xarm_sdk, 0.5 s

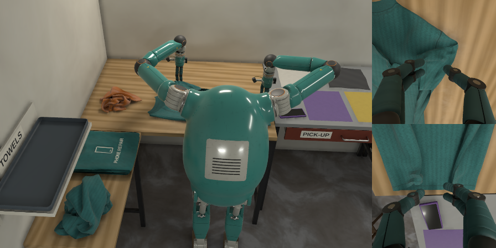R 393 -221 892, -1 1 -100, 100 4 -1, 36, tips 0 -27 146, 12 26 147, -12 26 146. L 579 270 893, 1 1 -100, 100 -5 1, 37, tips 0 27 145, 12 -26 147, -12 -26 147. Base. Camera -1319 87 2074, 77 6 -63, 8 -100 0
right.set_servo_cartesian([392.8, -220.5, 892.4, -179.3, -0.4, 92.3])
right.set_gripper_position(244)
right.move_thumb(0.0, -27.2, 145.5)
right.move_index(11.5, 26.2, 146.6)
right.move_middle(-11.5, 26.0, 146.5)
left.set_servo_cartesian([579.3, 270.3, 893.4, 179.3, -0.4, 87.0])
left.set_gripper_position(246)
left.move_thumb(0.0, 27.5, 145.4)
left.move_index(11.5, -26.3, 146.6)
left.move_middle(-11.5, -26.0, 146.6)
base.move(0.0, 0.0, 0.0)

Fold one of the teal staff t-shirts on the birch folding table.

right.set_servo_cartesian([392.8, -220.6, 892.4, -179.4, -0.4, 92.3])
right.set_gripper_position(246)
right.move_thumb(0.0, -27.3, 145.5)
right.move_index(11.5, 27.0, 146.6)
right.move_middle(-11.5, 25.8, 146.5)
left.set_servo_cartesian([557.9, 267.7, 893.8, 179.6, -0.2, 87.0])
left.set_gripper_position(245)
left.move_thumb(0.0, 27.2, 145.4)
base.move(0.1, 0.0, 0.0)
